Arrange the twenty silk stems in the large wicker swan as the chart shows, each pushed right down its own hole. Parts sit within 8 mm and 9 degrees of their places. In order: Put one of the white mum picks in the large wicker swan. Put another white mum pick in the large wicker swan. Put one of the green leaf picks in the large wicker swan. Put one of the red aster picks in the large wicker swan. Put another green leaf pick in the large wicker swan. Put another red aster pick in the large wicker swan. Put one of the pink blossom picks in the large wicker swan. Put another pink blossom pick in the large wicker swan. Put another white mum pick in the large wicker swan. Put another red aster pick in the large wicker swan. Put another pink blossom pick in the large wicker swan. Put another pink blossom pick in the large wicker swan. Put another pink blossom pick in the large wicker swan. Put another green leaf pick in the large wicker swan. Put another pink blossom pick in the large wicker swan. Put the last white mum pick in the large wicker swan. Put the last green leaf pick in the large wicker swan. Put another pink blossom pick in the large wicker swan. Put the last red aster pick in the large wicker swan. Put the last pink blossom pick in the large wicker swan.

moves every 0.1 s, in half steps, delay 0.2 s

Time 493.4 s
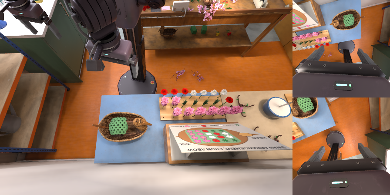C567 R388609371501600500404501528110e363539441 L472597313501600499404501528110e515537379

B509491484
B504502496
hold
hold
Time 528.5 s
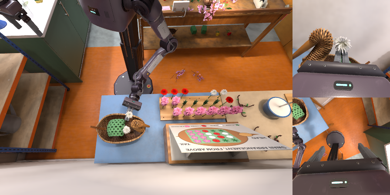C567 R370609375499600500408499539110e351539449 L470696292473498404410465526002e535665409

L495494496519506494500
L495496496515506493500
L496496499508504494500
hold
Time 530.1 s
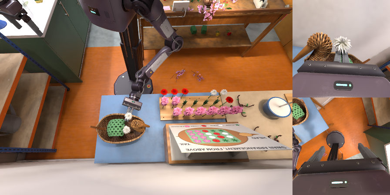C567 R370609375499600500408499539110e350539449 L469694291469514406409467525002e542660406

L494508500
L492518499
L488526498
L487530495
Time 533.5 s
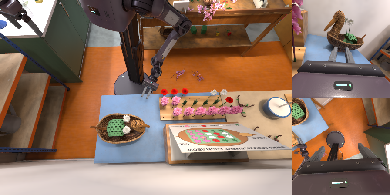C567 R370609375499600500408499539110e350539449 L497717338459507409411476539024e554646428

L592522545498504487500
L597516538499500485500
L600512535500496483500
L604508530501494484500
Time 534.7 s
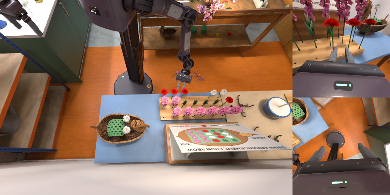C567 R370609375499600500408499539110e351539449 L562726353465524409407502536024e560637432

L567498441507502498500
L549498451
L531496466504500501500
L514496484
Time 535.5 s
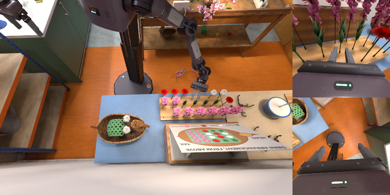C567 R370609375499600500408499539110e350539449 L585726335464532412408501538024e559643418

hold
hold
L497500501
hold
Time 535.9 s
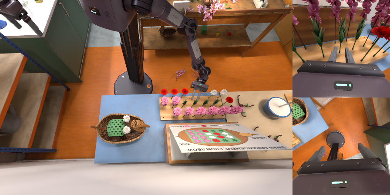C567 R370609375499600500408499539110e350539449 L585726335464532412408501538024e559643418

hold
hold
L491504478499502497500
L483510456
L481512451
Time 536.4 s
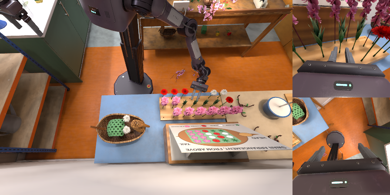C567 R370609375499600500408499539110e350539449 L584726335464532412408501538024e559643417

L484512461
L488504479
L495500496
hold
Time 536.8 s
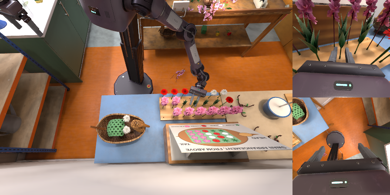C567 R370609375499600500408499539110e350539449 L581729325464532412408502539024e557646411

L501498504498500499476
hold
hold
L497496501
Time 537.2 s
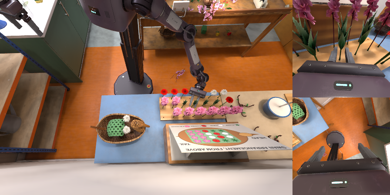C567 R370609376499600500408499539110e350539449 L581730324464531412408503539024e557646411

hold
hold
L499496504
L497482503
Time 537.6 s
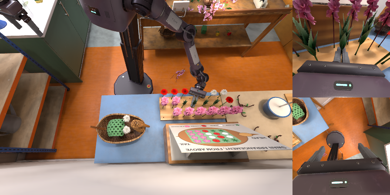C567 R370609375499600500408499539110e350539449 L581730324464531412408503539003e557646411

L497466503
L499450504
L499446504e530450506
L497464503
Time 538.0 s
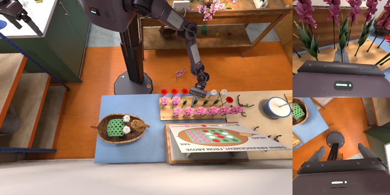C567 R370609375499600500408499539110e350539449 L581726324464532412408503539002e560642413

L497486501
L499496502
hold
L498494506
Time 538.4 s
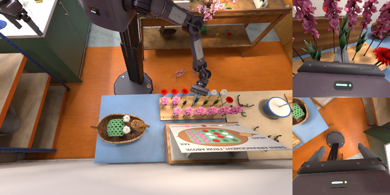C567 R370609375499600500408499539110e350539449 L580719324464531412408503539002e564635414

L492468516491500501500
L486440529480500504500
L478418539470498507500
L470404543464498507500
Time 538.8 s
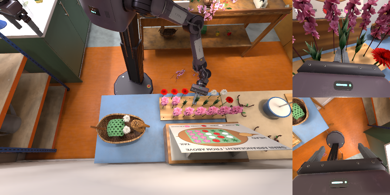C567 R370609375499600500408499539110e350539449 L580716325464529411408504539002e565634415

L466400543461498508500
L463402540461498510500
L458408534461498510500
L452412530461498508500
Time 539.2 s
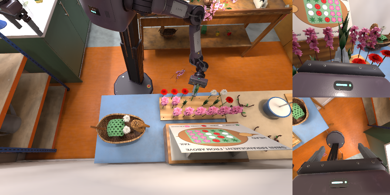C567 R370609376499600500408499539110e350539449 L574698333465506407407508536002e565629427

L440414521461496510500e471516553
L430416512463494510500e469518553
L421424496470494513500
L414438479480496514500e494500513
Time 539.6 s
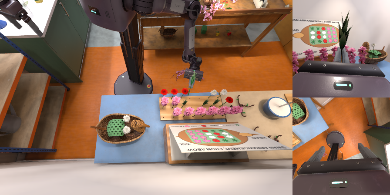C567 R370609375499600500408499539110e350539449 L564679339468477408405511531002e561630438

L412452461493496514500e501494503
L413462451502496513500
L413472445511498512500
L415478441519498511500
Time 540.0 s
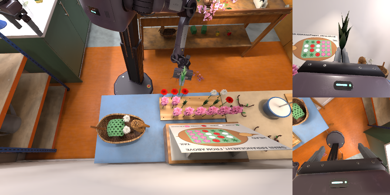C567 R370609375499600500408499539110e351539449 L546665334475461412403505525002e559631442

L415480439526498511500
L415482439530498512500e519490456
L415484439531496513500e516498453
L418484442534494512500e510508453
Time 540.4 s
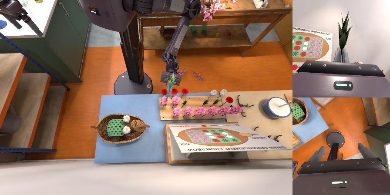C567 R370609375499600500408499539110e351539449 L527659321481470407403493522002e563628436

L423486448537494511500
L427490454537494509500
L433494456537490509500
L438498459536488506500e481552434
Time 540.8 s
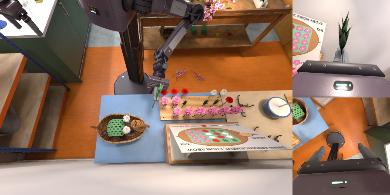C567 R370609375499600500408499539110e350539449 L509656307486492401403479515002e565630426

L443500463536488506500e473554425
L447504465537486504500e459560424
L450508468535484504500e443566419
L449512470534484501500e441550401
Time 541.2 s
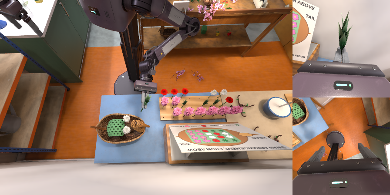C567 R370609375499600500408499539110e350539449 L495656297494519402404472500002e561641412

L452514473532484500500e442528387
L455516476532482500500e447502378
L459520477532480498500e453478378
L464522475530478498500e450474394
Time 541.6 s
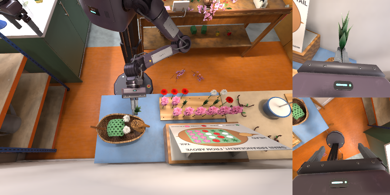C567 R370609375499600500408499539110e350539449 L485659290506543410406473481002e549651391

L464526477529478495500e435490418
L463532479529478495500
L465536477529476495500
L468540476527476495500
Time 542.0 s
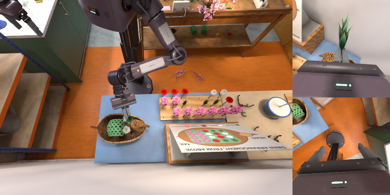C567 R370609375499600500408499539110e350539449 L477665284521562424410482460002e538646368

L471544475525474494500
L473548474524474491500
L476552471522474491500
L477554469522474491500
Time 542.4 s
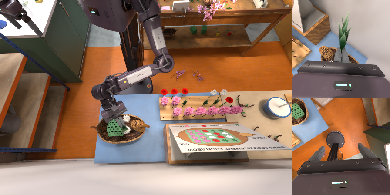C567 R370609375499600500408499539110e350539450 L470674278537574445419497441002e520647357

L481556470520474490500
L482554473518476491500
L486546478513482492500
L493536485511486493500
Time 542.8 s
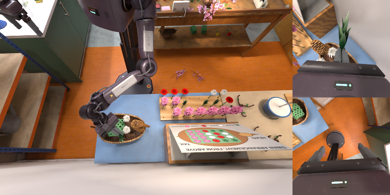C567 R370609375499600500408499539110e350539450 L465687270553579468434514427002e497646352

L498522493
hold
hold
hold
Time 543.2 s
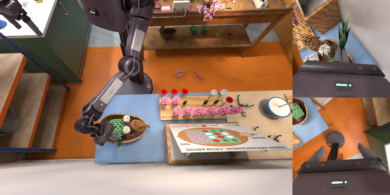C567 R369610375499600500408499539110e350539450 L462695266560578481443524421002e479640350

hold
hold
hold
L505496504
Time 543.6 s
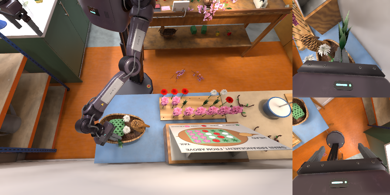C567 R370609376499600500408499539110e350539450 L462695266559578480443524421002e479640350

hold
hold
hold
hold
